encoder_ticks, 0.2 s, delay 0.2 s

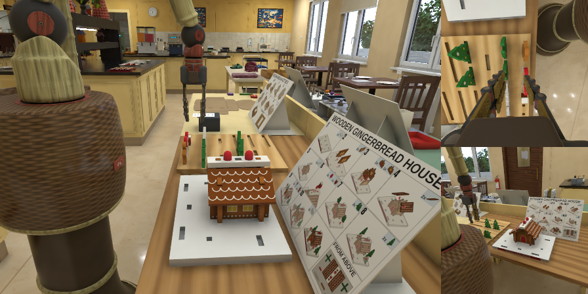R joints -41 12 34 110 -2 24 122, 370 286 182, 0 -2 -100, -98 -18 0, 41. Torso joints 348. Base. Camera 594 -718 445, -12 93 -35, 99 13 1
1587,2189,2430,3303,2027,2324,3433,41,348,0,0,2048

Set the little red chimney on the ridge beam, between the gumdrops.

1458,2247,2425,3238,2050,2332,3542,41,348,0,0,2048
